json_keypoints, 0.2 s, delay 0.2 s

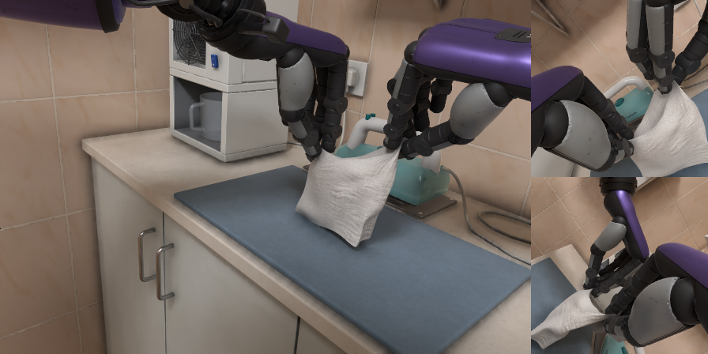R 802 -422 1034, 59 18 -79, 48 70 52, 0, tips 26 69 218, 37 92 221, 7 88 220, -22 88 213, -48 92 191. L 871 -301 998, 24 -22 -95, -71 63 -33, 0, tips 26 -69 217, 37 -93 221, 7 -88 218, -22 -88 212, -48 -91 191. Camera 169 -256 1204, 93 5 -37, 8 -99 7
{"right": {"points": [731.5, -443.7, 1128.6, 797.5, -429.1, 1028.9, 807.2, -415.0, 1039.4], "thumb": [26.3, 68.8, 218.1], "index": [37.1, 92.1, 221.0], "middle": [7.4, 87.5, 219.6], "ring": [-21.9, 87.7, 213.0], "little": [-48.4, 91.9, 191.2]}, "left": {"points": [842.1, -274.1, 1112.0, 863.7, -294.4, 995.2, 877.8, -306.9, 1001.7], "thumb": [26.0, -68.9, 217.2], "index": [36.8, -92.6, 220.7], "middle": [6.9, -87.8, 218.0], "ring": [-21.8, -87.8, 212.4], "little": [-48.1, -91.2, 191.3]}}

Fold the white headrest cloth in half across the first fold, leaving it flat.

{"right": {"points": [770.1, -487.1, 1142.3, 838.9, -474.8, 1044.3, 848.4, -460.6, 1054.7], "thumb": [28.7, 95.6, 208.5], "index": [34.9, 73.5, 213.7], "middle": [8.0, 80.5, 216.3], "little": [-48.3, 92.5, 191.2]}, "left": {"points": [891.0, -322.7, 1135.2, 914.8, -344.6, 1019.2, 928.9, -356.9, 1026.2], "thumb": [28.9, -93.1, 208.5], "index": [35.2, -75.6, 214.2], "middle": [7.8, -83.8, 216.3]}}
